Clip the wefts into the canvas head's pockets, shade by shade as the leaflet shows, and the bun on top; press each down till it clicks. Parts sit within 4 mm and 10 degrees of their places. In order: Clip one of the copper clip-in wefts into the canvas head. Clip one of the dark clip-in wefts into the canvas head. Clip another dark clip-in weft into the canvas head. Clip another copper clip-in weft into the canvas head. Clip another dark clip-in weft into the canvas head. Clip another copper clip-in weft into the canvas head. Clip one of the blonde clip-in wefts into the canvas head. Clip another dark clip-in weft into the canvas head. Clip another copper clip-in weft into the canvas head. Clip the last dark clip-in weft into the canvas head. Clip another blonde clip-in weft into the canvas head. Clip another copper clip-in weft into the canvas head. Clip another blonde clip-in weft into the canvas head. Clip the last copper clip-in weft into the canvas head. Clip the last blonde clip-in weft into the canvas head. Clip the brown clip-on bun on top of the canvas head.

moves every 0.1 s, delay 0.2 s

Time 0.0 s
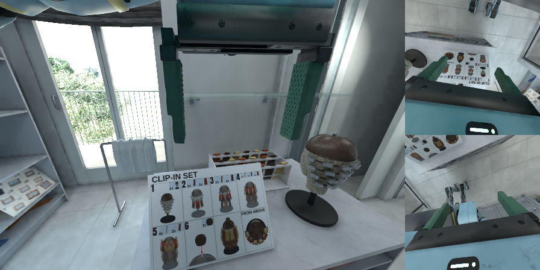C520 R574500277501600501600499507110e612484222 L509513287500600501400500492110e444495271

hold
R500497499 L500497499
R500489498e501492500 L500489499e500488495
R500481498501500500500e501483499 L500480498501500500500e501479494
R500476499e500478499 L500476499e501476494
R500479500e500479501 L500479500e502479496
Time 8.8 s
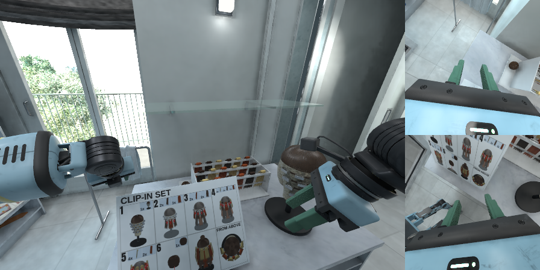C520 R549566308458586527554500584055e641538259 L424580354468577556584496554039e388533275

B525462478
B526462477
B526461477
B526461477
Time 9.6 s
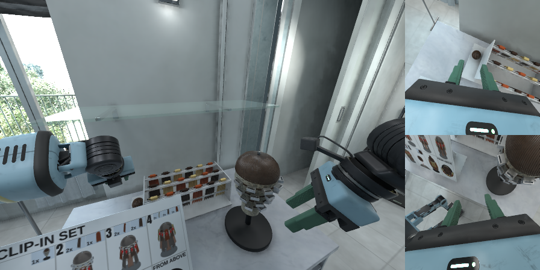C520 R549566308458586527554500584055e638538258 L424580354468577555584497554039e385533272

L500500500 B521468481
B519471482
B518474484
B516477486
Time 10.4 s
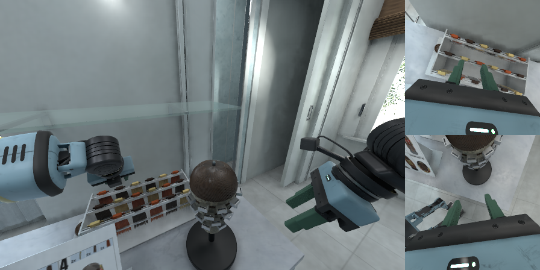C520 R549566308458586527554500584055e639538258 L424580354468577555584497554039e386533273

hold
hold
hold
hold
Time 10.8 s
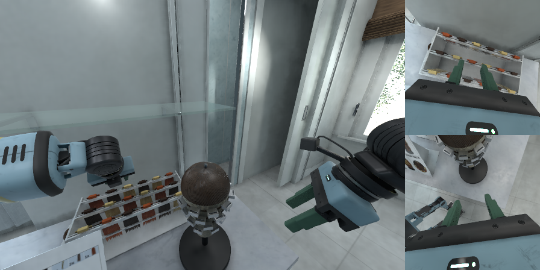C520 R549566308458586527554500584055e638538258 L424579354468577555584497554039e385533272

hold
hold
hold
hold
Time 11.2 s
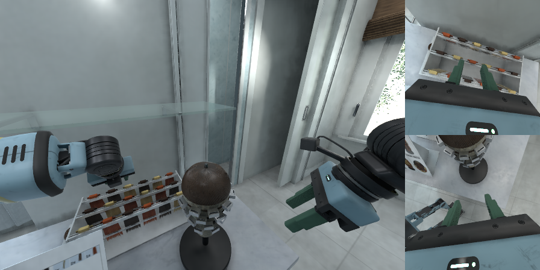C520 R549566308458586527554500584055e638538258 L424579354468577556584497554039e385533272

L500505501499501499500
L501513503497501498500
L501524506494502497500
L502532509492504496500
L501535510492504497500
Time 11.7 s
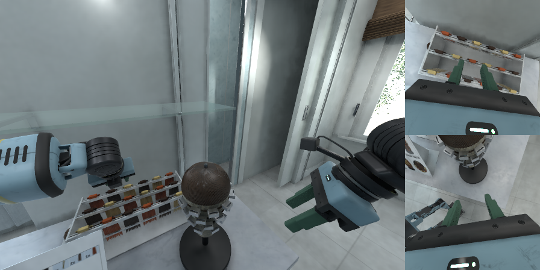C520 R549566308458586527554500584055e638538258 L424582354469578554585496553039e385534273

L499533511494503498500
L498527510496502499500
L497521508497501500500
L498513505e504502503
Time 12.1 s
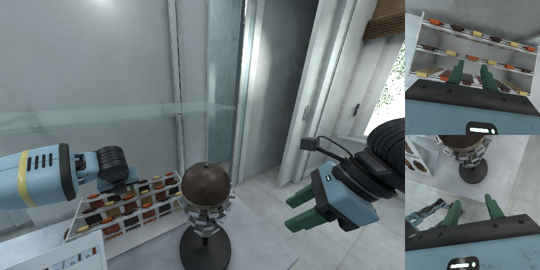C520 R549566308458586527554500584055e638538258 L425596359476585547587498549039e388541276

L498508503
L499503502
hold
hold
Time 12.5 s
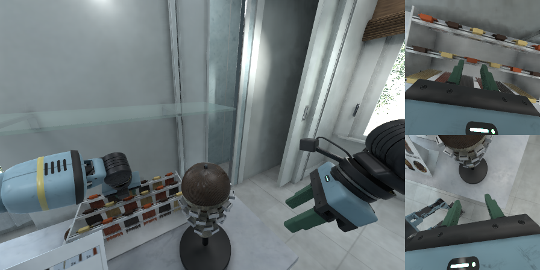C520 R549567308458586528554500584055e638539258 L423603362476586545588499548039e389544278

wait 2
L500501501
L499503502
L499504502
L499504502
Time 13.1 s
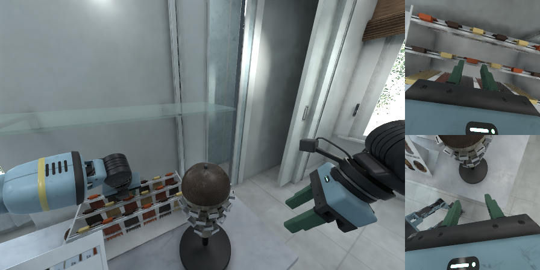C520 R549567308458586527554500584055e638539258 L423604362476586545588500548039e390545278

L499504502
L498505502
L498505502
L499504502
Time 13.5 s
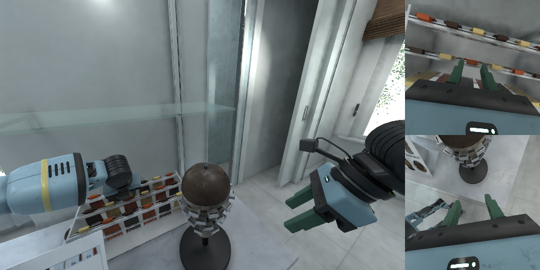C520 R549567308458586527554500584055e638539258 L423606363476586545588500548039e390545279

L499504502
L499505502
L499505503
L499504503
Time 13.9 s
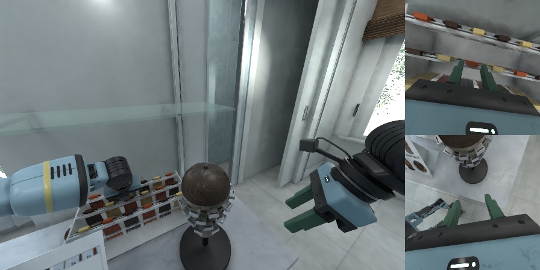C520 R549567308458586527554500584055e638539258 L422608364476586545588500548039e390546279

L499504502
L499504502
L499503502
hold
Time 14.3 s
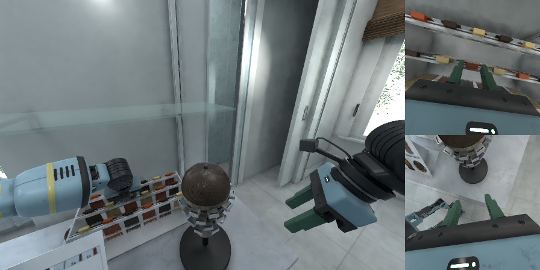C520 R549567308458586527554500584055e638539258 L422610365476586545588500548039e391548280

hold
L500500500500500499476
hold
hold
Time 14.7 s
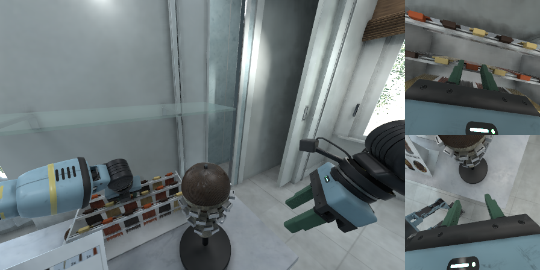C520 R549567308458586527554500584055e638539258 L421611365476586545588500548039e391548280

hold
hold
hold
L500495500
L500487500501500501500
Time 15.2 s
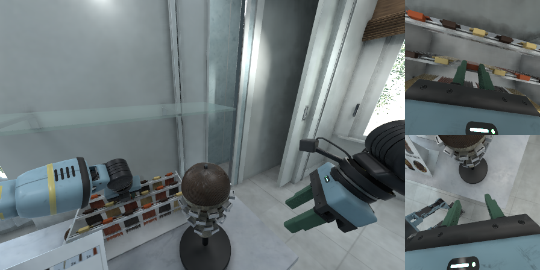C520 R549567308458586527554500584055e638539258 L421611365477586545588499548027e391548280

L499476500503501501500
L499468500505503502500
L499461497508504504500
L501457493511505506500e487480487
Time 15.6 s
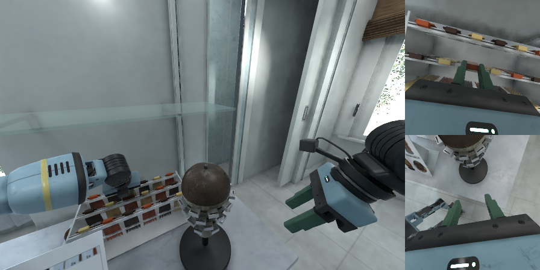C520 R549567308458586527554500584055e638539258 L421603365476585548588498547027e390546279

L505459486511506506500e486481484
R499499500 L511464480510506505500e487483484
R495497501500497500500 L518469473507506503500
R489494502500494500500 L524473467502506501500
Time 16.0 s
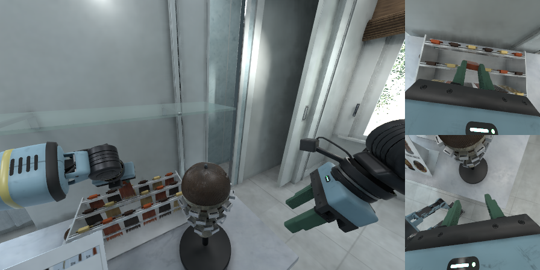C520 R549566308458586527554500584055e638538258 L424583359474573564592499538027e383536271

R478489503500488500500 L531476463497508499500
R467485504500483500500 L536476460493510498500
R456482504500479500500 L537474459490514498500
R448482503500477499500e460480541 L536472458489518498500
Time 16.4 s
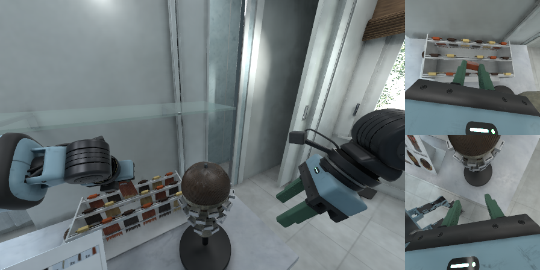C520 R542562309454586521542500591055e635536263 L434573346481573566596499529027e381531268

R443485501500477498500e454481541 L532470459491522498500
R441487499500476499500e449485539 L528469460493526499500
R444487499500475501500e449490534 L522470464496529500500
R449485501500474503500e450495529 L517472468498530500500
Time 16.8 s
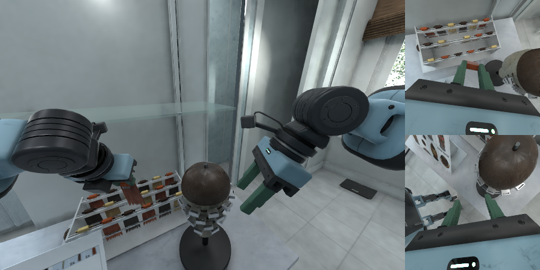C520 R516555310452587502504500600055e613527285 L450558326503581558600500495027e380523262

R454483503499474504500e449499526 L515475471500529499500
R460483504499475504500e451500521 L514479473500528499500
R466485504499477504500 L516483476500527499500
R470489502499479503500 L518488479500525499500
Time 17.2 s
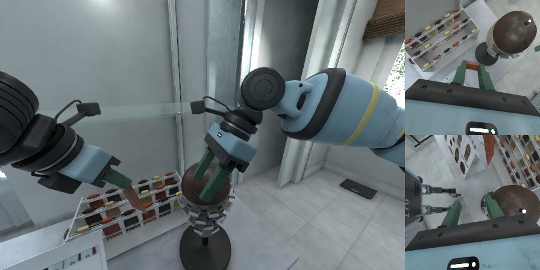C520 R498548310451586484470501595055e596526294 L456549314523581553591500459027e376523257

R472497500499483502500 L519495483499520500500e501500502
R473503497499486502500 L520501486498516501500e505497506
R478509495500491501500 L520507491498512501500e508498510
R483512495500495500500 L519510495498509501500
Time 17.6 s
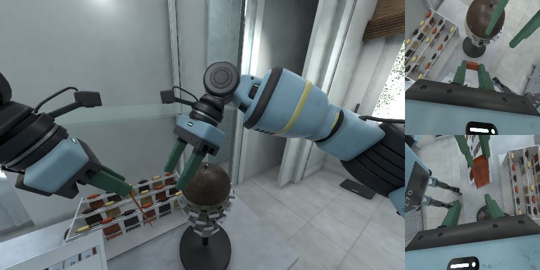C520 R485545311455583468443501582055e577527300 L464545305539582542573501431027e374524255

R489510496500498500500 L514509499499505501500
R494507497500499501500 L507507501
R498503498 L503504500500501500500
R499501499500500500500
